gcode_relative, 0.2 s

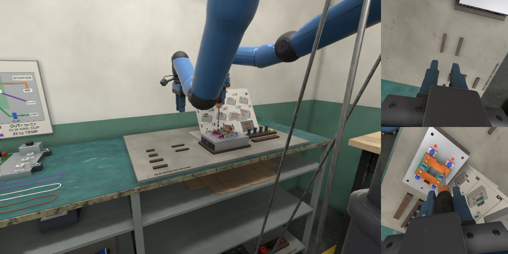R 614 157 243, 0 0 -100, 38 93 0, 30. L 583 350 216, 7 1 -100, -92 -40 -7, 24. Base. Camera -311 332 386, 96 -3 -28, -3 -100 -1

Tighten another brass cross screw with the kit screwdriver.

T1 G91 G1 X1.6 Y-0.2 Z-1.0 A0.0 B0.1 C-5.2 S20.2
